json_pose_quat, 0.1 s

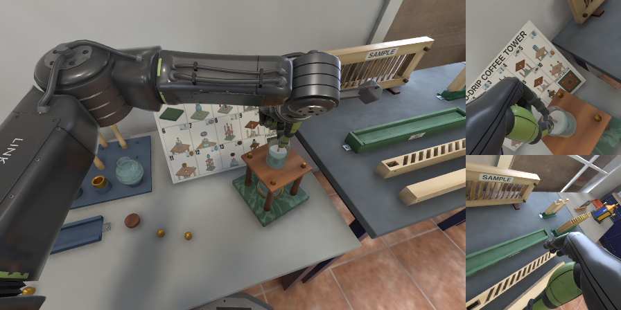R 521 -523 1091, -1 0 -100, 76 -64 0, 96, tips 15 -12 123, 21 106 124, 4 106 125, -13 107 122, -28 104 102. L 456 -104 954, -2 0 -100, -99 -10 2, 1, tips 15 -35 124, 16 -58 126, 6 -45 64, -10 -42 58, -22 -41 52. Base. Camera 101 -2 1302, 66 2 -75, 2 -100 0
{"right": {"position": [0.521, -0.523, 1.091], "rotation": [0.000, 0.907, 0.421, -0.004], "gripper": 0.096, "thumb": [0.015, -0.012, 0.123], "index": [0.021, 0.106, 0.124], "middle": [0.004, 0.106, 0.125], "ring": [-0.013, 0.107, 0.122], "little": [-0.028, 0.104, 0.102]}, "left": {"position": [0.456, -0.104, 0.954], "rotation": [0.008, 0.742, -0.670, -0.006], "gripper": 0.001, "thumb": [0.015, -0.035, 0.124], "index": [0.016, -0.058, 0.126], "middle": [0.006, -0.045, 0.064], "ring": [-0.010, -0.042, 0.058], "little": [-0.022, -0.041, 0.052]}, "base": [0.000, 0.000, 0.000]}

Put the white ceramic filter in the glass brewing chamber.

{"left": {"position": [0.456, -0.104, 0.941], "rotation": [0.009, 0.742, -0.670, -0.006], "gripper": 0.000, "thumb": [0.016, -0.042, 0.122], "index": [0.017, -0.051, 0.124], "ring": [-0.011, -0.042, 0.058], "little": [-0.021, -0.041, 0.052]}}
